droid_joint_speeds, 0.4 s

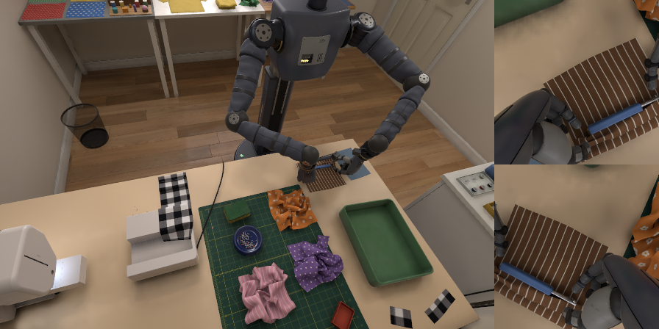R joints 43 28 -60 86 66 -83 59, 450 -66 785, -68 33 -66, 70 1 -71, 12, tips 15 28 124, 15 66 125, 6 44 74, -10 41 65, -21 39 60. L joints 71 32 -103 84 93 -59 58, 452 81 785, -70 -29 -66, -69 5 72, 11, tips 15 -28 124, 15 -66 125, 7 -43 74, -10 -41 66, -21 -39 60. Torso joints 708. Base. Camera 954 -574 1677, -54 23 -81, 28 96 8

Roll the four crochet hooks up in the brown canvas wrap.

[0.04, 0.07, 0.04, 0.16, -0.10, 0.07, 0.01, 0.88, 0.000, 0.000, 0.000, 0.000, 0.000, 0.000, 0.000, 0.000, 0.000, 0.000, 0.000, 0.000, 0.000, 0.000, 0.000, 0.07, 0.02, 0.00, 0.07, -0.10, 0.02, 0.05, 0.88, 0.000, 0.000, 0.000, 0.000, 0.000, 0.000, 0.000, 0.000, 0.000, 0.000, 0.000, 0.000, 0.000, 0.000, 0.000, 0.000, 0.000, 0.000, 0.000]
